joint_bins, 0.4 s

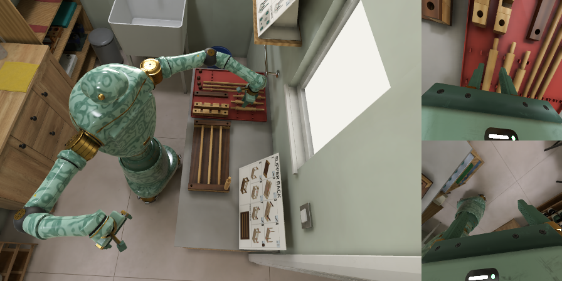R joints 140 76 -108 106 159 -139 84, 404 -423 310, 0 0 -100, 0 -100 0, 110. L joints 96 59 -102 56 137 -108 -122, 500 515 82, -19 -11 -98, -46 89 -1, 34. Torso joints 301. Base. Camera 718 -326 1297, -19 38 -90, 86 51 3

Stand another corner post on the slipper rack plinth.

128 128 128 128 128 128 128 255 124 126 129 124 127 130 125 80 128 128 128 128
